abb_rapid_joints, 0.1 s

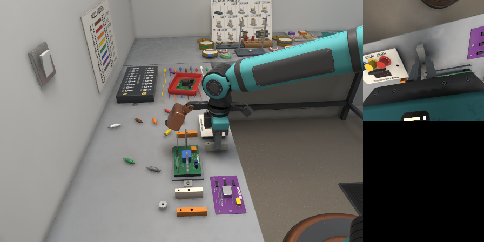R joints 9 -6 119 0 66 -31, 564 -82 831, 0 0 -100, -37 93 0, 13. Base. Camera 422 576 1372, 31 -77 -56, -94 -35 -4
MoveAbsJ [9.2,-5.5,119.3,-0.1,66.0,-31.0], vmax, fine, tool0;
g_MoveTo 13.0;
Set_base [0.0,0.0,0.0];

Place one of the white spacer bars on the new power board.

MoveAbsJ [9.0,-6.5,115.7,-0.1,70.7,-30.8], vmax, fine, tool0;
g_MoveTo 9.1;
Set_base [-0.1,-0.1,0.0];
